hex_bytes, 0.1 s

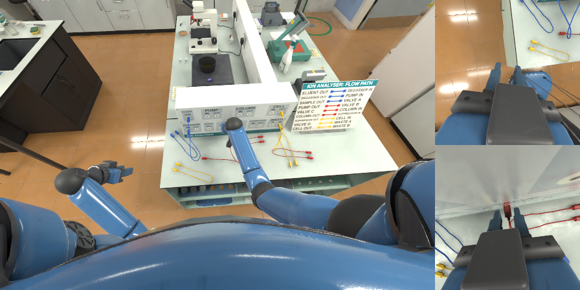R 62 767 549, -4 85 52, 100 0 8, 28. L -384 643 251, 11 87 48, 98 0 -22, 30. Base. Camera 1670, 0 87 50, 100 0 0

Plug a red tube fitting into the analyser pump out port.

79079678A84C7A6725B27800800800800800800AF9800800800
